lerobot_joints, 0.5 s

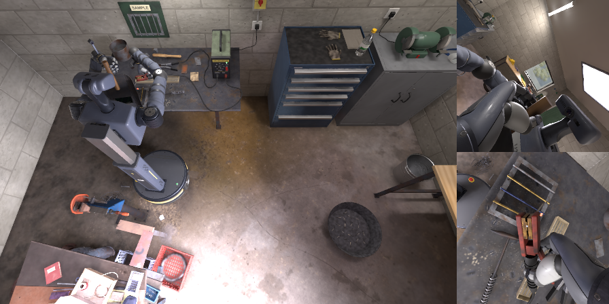R joints 87 -4 -87 50 84 -93 -34, 582 11 951, -2 -64 -77, 3 76 -64, 23, tips 15 27 125, 21 65 126, 4 65 125, -12 59 122, -27 61 109. L joints 53 25 -21 115 145 -68 64, 293 58 1324, -93 -29 24, -30 95 0, 21, tips 16 -28 124, 20 -65 126, 5 -65 126, -12 -64 122, -28 -59 108. Torso joints 681. Base. Camera -596 -772 2280, 41 6 -91, 12 -99 -1
{"right_j1.pos": 87.3, "right_j2.pos": -3.8, "right_j3.pos": -87.3, "right_j4.pos": 50.0, "right_j5.pos": 84.2, "right_j6.pos": -92.8, "right_j7.pos": -34.4, "right_grip.pos": 24, "right_thumb_x.pos": 15.2, "right_thumb_y.pos": 26.7, "right_thumb_z.pos": 124.5, "right_index_x.pos": 21.5, "right_index_y.pos": 65.4, "right_index_z.pos": 125.9, "right_middle_x.pos": 3.7, "right_middle_y.pos": 64.6, "right_middle_z.pos": 125.1, "right_ring_x.pos": -12.4, "right_ring_y.pos": 58.5, "right_ring_z.pos": 121.6, "right_little_x.pos": -27.2, "right_little_y.pos": 60.6, "right_little_z.pos": 108.8, "left_j1.pos": 52.7, "left_j2.pos": 24.8, "left_j3.pos": -21.5, "left_j4.pos": 115.4, "left_j5.pos": 145.3, "left_j6.pos": -68.1, "left_j7.pos": 64.0, "left_grip.pos": 22, "left_thumb_x.pos": 15.7, "left_thumb_y.pos": -28.3, "left_thumb_z.pos": 124.2, "left_index_x.pos": 20.5, "left_index_y.pos": -64.9, "left_index_z.pos": 125.5, "left_middle_x.pos": 4.7, "left_middle_y.pos": -64.6, "left_middle_z.pos": 125.7, "left_ring_x.pos": -12.4, "left_ring_y.pos": -64.0, "left_ring_z.pos": 121.9, "left_little_x.pos": -28.0, "left_little_y.pos": -59.4, "left_little_z.pos": 108.4, "t1.pos": 680.5, "forward.pos": 0.0, "left.pos": 0.0, "turn_left.pos": 0.0}

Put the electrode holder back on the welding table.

{"right_j1.pos": 87.3, "right_j2.pos": -6.1, "right_j3.pos": -87.3, "right_j4.pos": 45.8, "right_j5.pos": 83.9, "right_j6.pos": -92.4, "right_j7.pos": -36.5, "right_grip.pos": 8, "right_thumb_x.pos": 14.2, "right_thumb_y.pos": 50.7, "right_thumb_z.pos": 116.5, "right_index_x.pos": 20.8, "right_index_y.pos": 51.3, "right_index_z.pos": 121.7, "right_middle_x.pos": 4.1, "right_middle_y.pos": 56.4, "right_middle_z.pos": 121.9, "right_ring_x.pos": -12.1, "right_ring_y.pos": 55.5, "right_ring_z.pos": 120.6, "right_little_x.pos": -26.9, "right_little_y.pos": 59.7, "right_little_z.pos": 108.6, "left_j1.pos": 52.6, "left_j2.pos": 25.0, "left_j3.pos": -21.4, "left_j4.pos": 115.6, "left_j5.pos": 145.4, "left_j6.pos": -67.9, "left_j7.pos": 64.2, "left_grip.pos": 7, "left_thumb_x.pos": 19.2, "left_thumb_y.pos": -64.3, "left_thumb_z.pos": 108.2, "left_index_x.pos": 20.0, "left_index_y.pos": -43.8, "left_index_z.pos": 117.5, "left_middle_x.pos": 5.1, "left_middle_y.pos": -56.2, "left_middle_z.pos": 122.7, "left_ring_x.pos": -11.5, "left_ring_y.pos": -58.6, "left_ring_z.pos": 119.8, "left_little_x.pos": -28.1, "left_little_y.pos": -58.7, "left_little_z.pos": 108.3, "t1.pos": 680.8, "forward.pos": 0.0, "left.pos": 0.0, "turn_left.pos": 0.0}
